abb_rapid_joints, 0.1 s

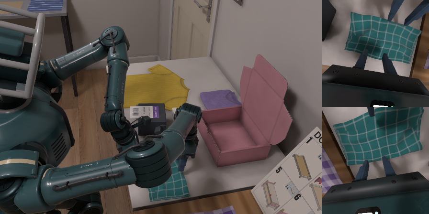R joints 109 13 -117 78 -62 77 -124, 498 -52 51, -9 -1 -100, 0 100 -1, 39. L joints 114 9 -112 121 76 -72 114, 383 -8 49, 45 0 -89, 0 -100 0, 41. Torso joints 251. Base. Camera 249 -710 830, 20 76 -61, 97 -23 3
T_ROB_R: MoveAbsJ [108.7,13.3,-116.6,77.8,-62.4,76.8,-124.1], vmax, fine, tool0;
T_ROB_R: g_MoveTo 39.0;
T_ROB_L: MoveAbsJ [114.0,9.1,-111.9,120.7,75.7,-72.4,114.5], vmax, fine, tool0;
T_ROB_L: g_MoveTo 41.4;
Set_torso [251.0];
Set_base [0.0,0.0,0.0];

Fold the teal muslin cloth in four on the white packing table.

T_ROB_R: MoveAbsJ [107.3,11.1,-116.4,76.0,-62.6,76.4,-123.6], vmax, fine, tool0;
T_ROB_L: MoveAbsJ [112.8,6.4,-112.1,119.2,74.4,-72.6,116.1], vmax, fine, tool0;
